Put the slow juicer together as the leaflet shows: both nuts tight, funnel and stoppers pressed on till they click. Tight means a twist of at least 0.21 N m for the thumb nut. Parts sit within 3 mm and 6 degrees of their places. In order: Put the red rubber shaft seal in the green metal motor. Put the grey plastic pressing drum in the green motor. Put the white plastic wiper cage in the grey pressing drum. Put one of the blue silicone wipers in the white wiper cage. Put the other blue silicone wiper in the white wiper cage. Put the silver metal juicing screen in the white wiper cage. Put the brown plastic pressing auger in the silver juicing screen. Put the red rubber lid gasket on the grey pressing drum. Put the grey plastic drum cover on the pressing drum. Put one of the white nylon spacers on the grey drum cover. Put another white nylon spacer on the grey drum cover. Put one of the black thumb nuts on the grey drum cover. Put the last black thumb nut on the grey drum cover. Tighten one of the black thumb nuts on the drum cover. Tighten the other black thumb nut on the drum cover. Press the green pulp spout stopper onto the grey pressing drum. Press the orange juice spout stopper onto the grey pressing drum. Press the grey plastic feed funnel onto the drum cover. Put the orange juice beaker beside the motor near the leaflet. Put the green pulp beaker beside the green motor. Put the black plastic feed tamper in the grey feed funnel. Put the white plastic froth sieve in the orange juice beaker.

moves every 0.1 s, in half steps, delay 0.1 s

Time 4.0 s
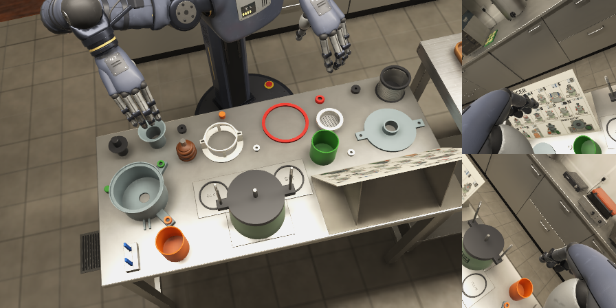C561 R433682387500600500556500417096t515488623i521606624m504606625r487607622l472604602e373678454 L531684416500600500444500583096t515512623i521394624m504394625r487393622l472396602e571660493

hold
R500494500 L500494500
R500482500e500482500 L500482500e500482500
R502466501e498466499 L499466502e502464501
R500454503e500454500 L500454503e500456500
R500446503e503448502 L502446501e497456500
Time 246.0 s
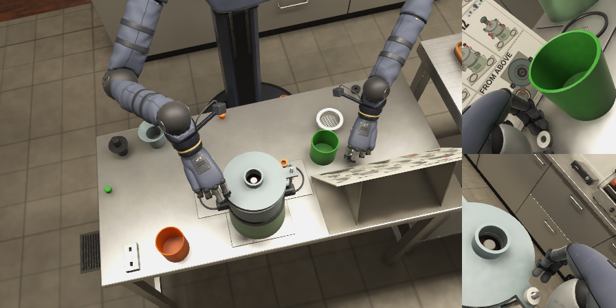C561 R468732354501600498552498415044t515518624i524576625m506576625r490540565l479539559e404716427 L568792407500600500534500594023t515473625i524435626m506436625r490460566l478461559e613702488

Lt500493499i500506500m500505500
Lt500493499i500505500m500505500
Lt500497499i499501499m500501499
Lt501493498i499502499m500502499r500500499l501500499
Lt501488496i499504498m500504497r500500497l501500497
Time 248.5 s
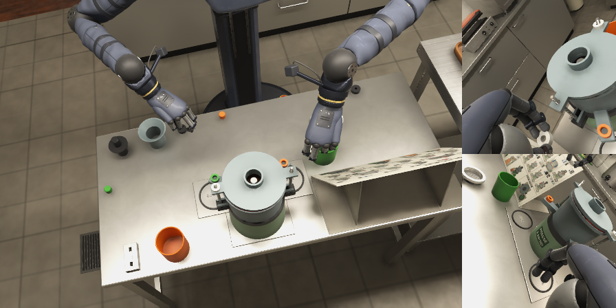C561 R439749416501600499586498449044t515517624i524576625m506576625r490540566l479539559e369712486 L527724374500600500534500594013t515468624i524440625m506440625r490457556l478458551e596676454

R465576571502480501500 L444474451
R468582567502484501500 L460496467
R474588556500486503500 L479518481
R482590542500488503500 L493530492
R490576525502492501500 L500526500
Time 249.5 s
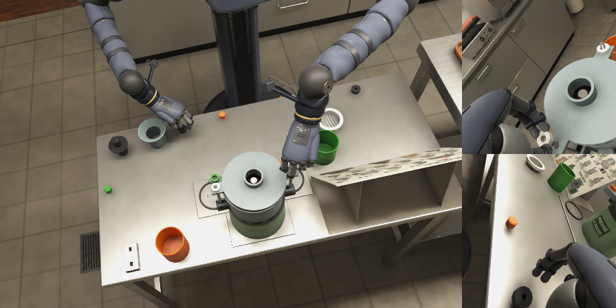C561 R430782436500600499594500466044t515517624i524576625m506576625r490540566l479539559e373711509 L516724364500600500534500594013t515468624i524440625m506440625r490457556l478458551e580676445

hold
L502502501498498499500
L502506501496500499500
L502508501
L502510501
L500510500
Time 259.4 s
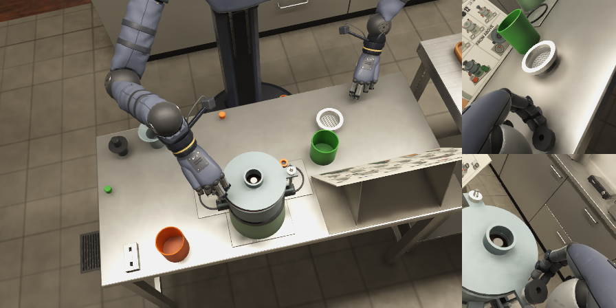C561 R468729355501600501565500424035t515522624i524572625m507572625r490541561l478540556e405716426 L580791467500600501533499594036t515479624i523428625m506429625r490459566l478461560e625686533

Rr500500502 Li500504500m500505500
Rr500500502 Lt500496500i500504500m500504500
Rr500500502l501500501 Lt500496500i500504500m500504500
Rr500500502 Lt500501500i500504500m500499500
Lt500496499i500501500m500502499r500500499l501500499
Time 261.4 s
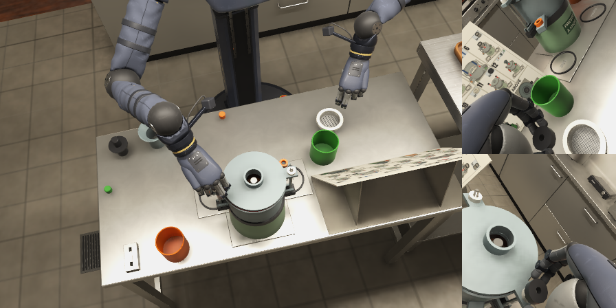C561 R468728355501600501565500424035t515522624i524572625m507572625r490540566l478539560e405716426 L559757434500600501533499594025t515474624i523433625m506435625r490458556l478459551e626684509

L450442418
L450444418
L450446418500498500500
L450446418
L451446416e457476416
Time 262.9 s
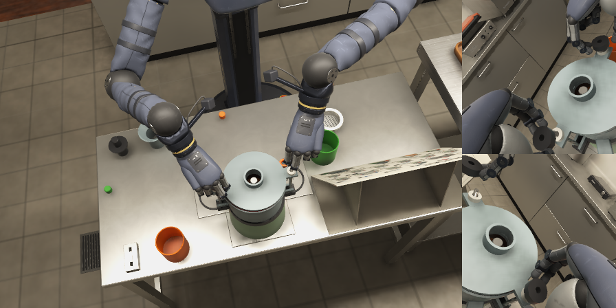C561 R467729355501600501565500424035t515522624i524572625m507572625r490540566l478539560e405717426 L517719366500600502533498595025t515474624i523433625m506435625r490458556l478459551e584671446

L496528492
L502522501
hold
hold
L500500500
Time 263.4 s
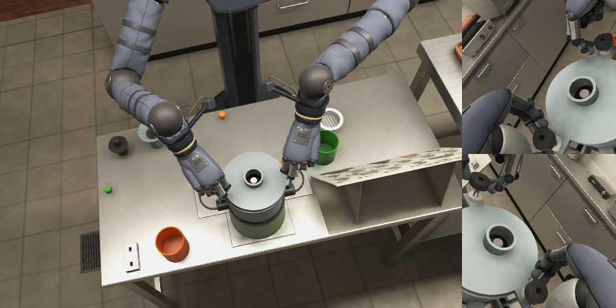C561 R468729355501600501565500424035t515522624i524572625m507572625r490540566l478539560e405716426 L516723364500600501532499595025t515474624i524433625m506435625r490457556l478459551e580673445

hold
L502504501499500502500
L502506501496500502500
L502506501
L500508500
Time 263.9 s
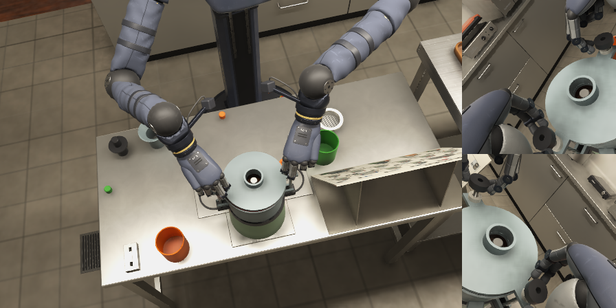C561 R468729355501600501565500424035t515522624i524572625m507572625r490540566l478539560e405716426 L516724364499600499532501595025t515474624i524433625m506435625r490457556l478459551e581674445

L500508500
L499508502
L500510500
L502510501
L500508500
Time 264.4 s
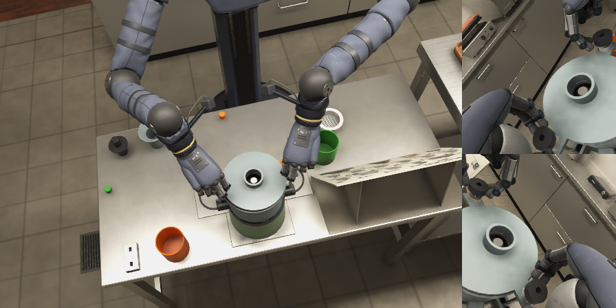C561 R468729355501600501565500424035t515522624i524572625m507572625r490540566l478539560e405716426 L516727364499600499532501595025t515474624i524433625m506435625r490457556l478459551e581675445

L500506500
L500504500
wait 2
Lt500493499i499503499m500503499
Lt500499500i500500501m500501500
Lt500501500i500498500m500498500
Lt500503500i500497500m500497500
Lt500504500i500496500m500496500
Li500496500m500496500
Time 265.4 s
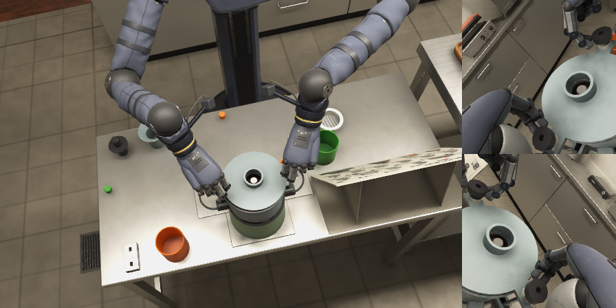C561 R468729355501600501565500424035t515522624i524572625m507572625r490540566l478539560e405716426 L516728364499600499532501595029t515476624i524432625m506433625r490457556l478459551e581676445

Lt500502500m500496500r500502502l500501502
Lr500501504l500501504
Lr501503505l500501503
Lr500501506l501502503
R500500500499504502500 L500500500500496500500l501502503
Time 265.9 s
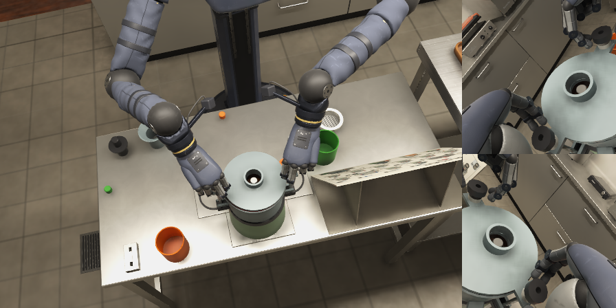C561 R468728355501600501565500424035t515522624i524572625m507572625r490540566l478539560e405716426 L516728364499600499532501595036t515479624i524428625m507428625r490459560l478460555e581676445

R501498498499512502500 L497498500501488498500r500499503
R503496500499512502500 L497496500501488498500r500500502
Lr500500502l500500502
hold
hold
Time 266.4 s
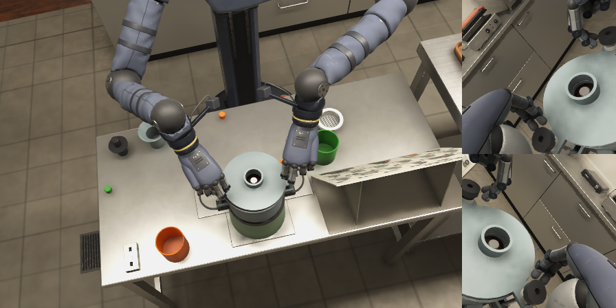C561 R468728355500600500560500420035t515522624i524572625m507572625r490540566l478539560e406717426 L516728364500600500526500597037t515479624i524428625m507428625r490460565l479462558e580675445

hold
R486500505 L496500515
R474500508 L490500525l501499500
R467498500 L479500527
R470500489i499497500 L471500518503500500500
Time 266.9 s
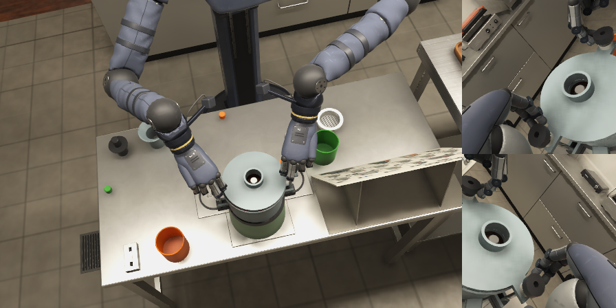C561 R465728356500600500560500420038t515522624i525577625m507572625r490540566l478539560e404717427 L515728367500600499526501597039t514479624i524427626m506424626r490460566l479461559e581675445

R498500473i498494500 L474502485m500507499e471496488
R530500465i498493500 L488500453m500508499e458498482
R538500484i499498500 L508498461m500503500e477496490
R527500508 L525502487m500499500
R521498522 L532500497t499498500
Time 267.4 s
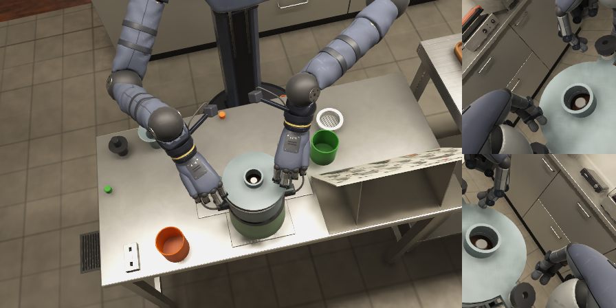C561 R467728350500600500560500420036t513520624i523571625m507572625r490540566l478539560e407715424 L511728361500600501526499597038t518481625i524428625m506429625r490460566l479461559e574675442

R526500522i501501500 L534500496t495497500
R532502515t505503500 L533500487t493495499
R531502512t506505500 L534502486t493492499
R509502530t506506500 L536502513t494490498
R482502546t503506500 L529502541t497491498
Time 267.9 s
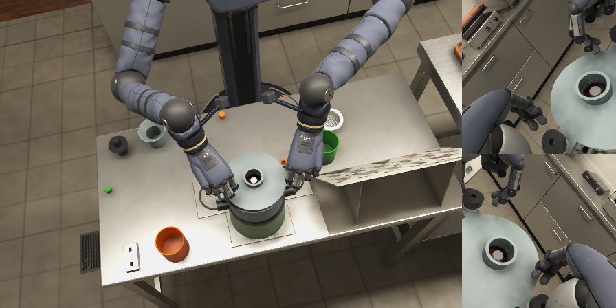C561 R474728356500600500560500420037t516520624i524572625m507572625r490540566l478539560e409717424 L519728361500600501526499597038t514480625i524428625m506427625r490460566l479461559e578675444

R469498527t499501500 L501498538t501500500
R471496495t498499500 L472496519t502503501
R470500474t498498500 L458500508
R462500471500502500500m499495499 L450502509i501506499
R458500480m499494499 L454500517500502500500t501501500i501508499
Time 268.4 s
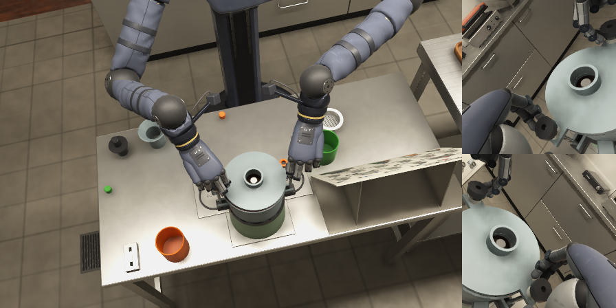C561 R467728357500600500560500420037t516522624i524573625m507576626r490540566l478539560e404717427 L518728366500600500525500597039t514478624i524423626m506427625r490460566l479461559e582675446

R464498485i499498500 L461498518i500506499m500502500e486496495
R500498474i498494499m499500500 L475498486i500501500e471496488
R537500465i498493499m500501500 L493498454i500499500m500506499e461498482
R540502481i499498500 L511502460
R525502507 L525502484m500500499
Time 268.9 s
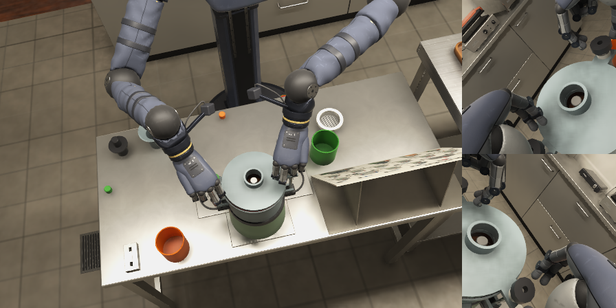C561 R467728350500600500560500420036t515521624i523571625m506572625r490540566l478539560e406715425 L511728362500600500526500596036t515479624i524429625m506428625r490460566l479461559e575675443

R520498520 L530498498i500499500m500499500
R524498521t503503500i501501500 L534500496t495497499
R532500515t504504500 L535500487t493496499
R531502512t505505500 L537502485t492494499
R509502530t505507499 L536502513t493491499
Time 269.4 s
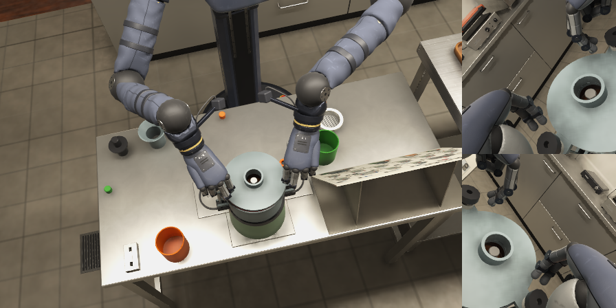C561 R472728355500600499560500420041t513517625i524572625m506572625r490540566l478539560e409717424 L517728361500600500526500597042t517485625i524428625m506428625r490460566l479461559e577675444

R482502546t503507499 L526502541t497493499
R469498527t500501500 L499498540t501499500
R471496495t498498500 L472496519t503501500
R471500475 L459500507t503502501e482494491
R462502471m499494499 L451500508i501506500e479492488
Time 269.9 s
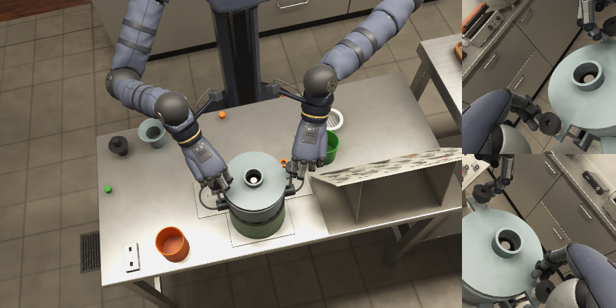C561 R469728359500600499560500420037t516522624i524573625m507577626r490540566l478539560e404718428 L520728366500600500525500597038t514477624i523422626m506427625r490460566l479461559e584676447

R456500481m499494499 L452498516i500508499
R464498485i499497500 L459498516i500507500
R501498476m499500500 L474500488i500501500m501505499
R537498465i498492499m500501500 L494500455i500499500m501506499
R540500481i499497499 L512500459i500498500m500502500
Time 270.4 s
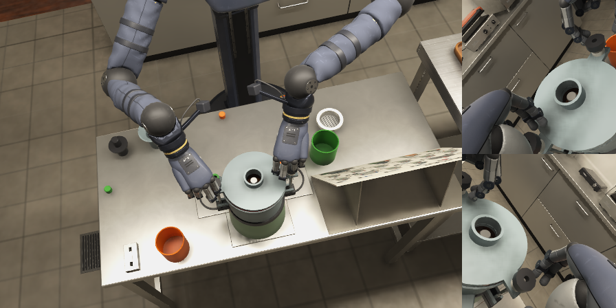C561 R464728352500600500560500420036t515521624i524573626m506571625r490540566l478539560e403716427 L510728365500600500526500597035t515479625i524430625m506427625r490460566l479461559e578675444

R526502505i500500499 L525502484m499500500
R520500520i501502500 L530500498m500499500
R524500521t504503500 L534500496t494497499m500499500
R533502513 L537502485t493496499
R533502510t506505500 L537502485t492494499
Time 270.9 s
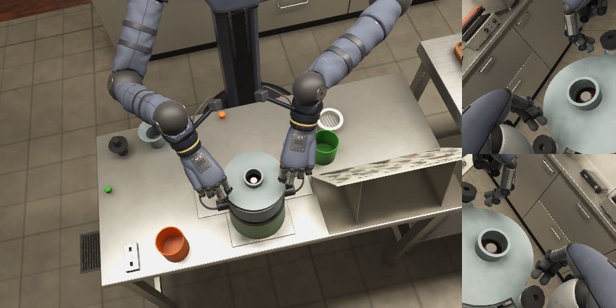C561 R470728354500600499560500420039t512518624i524572625m506572625r490540566l478539560e408716425 L515728362500600501526499597042t520484625i524428625m506428625r490460566l479461559e577676443

R509502530t505507500 L536502513t493491499
R480502548t503507500 L526502541t497493499e548490522
R468498528t499501500 L499498540t501499500e529492515
R472496496t498498500 L475494519t503501500
R482500484 L475500503
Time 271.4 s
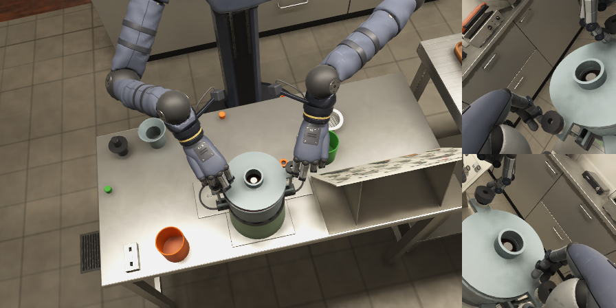C561 R470728360500600499560499420036t517523624i524572625m507577626r490540566l478539560e404718428 L522728366500600500525500597036t513477624i523424626m506428625r490460566l479461559e585675447

R486500489m499494499 L480500500t502502500i501506499
Rm499494499 Li501507499
Rm499493499 L492498507i500506499
Li500507499
R499500502m499490498 L498498506i500508499
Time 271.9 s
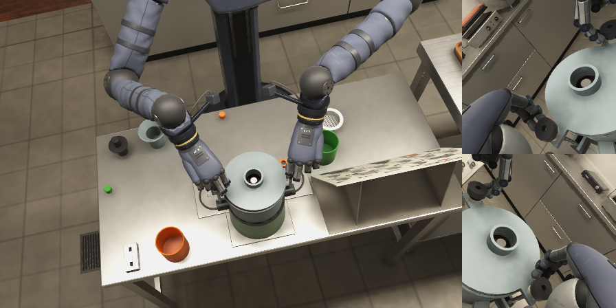C561 R468728358500600500560500420039t515521624i524573625m507578627r490540566l478539560e404717428 L519728366500600500526500597038t515479624i524424626m506428625r490460566l479461559e583675446

R496500502m499489497 L495498506i500509499
R484500495m499489497 L483498509
R473498486m499489497 L469498514i499510498
R464498485m499489497 L461498521i499510498
R467498484i499496500 L461498518i499509498
